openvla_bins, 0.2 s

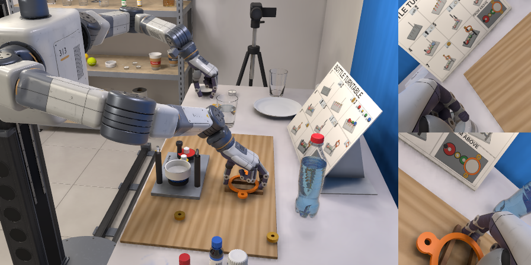R 130 144 1146, 1 89 46, 99 7 -14, 86, tips 15 -5 124, 24 97 125, 6 95 125, -10 40 66, -21 39 59. L 25 -138 1420, 0 89 46, -96 -13 25, 14, tips 15 -26 124, 15 -68 126, 6 -43 74, -9 -40 66, -21 -39 59. Camera 689, 0 -89 -46

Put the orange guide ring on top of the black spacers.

128 128 128 128 128 128 178 128 141 128 128 121 129 128 125 128 128 128 126 128 128 126 128 128 128 128 128 128 38 128 128 128 128 128 128 128 128 128 128 128 128 128 128 128
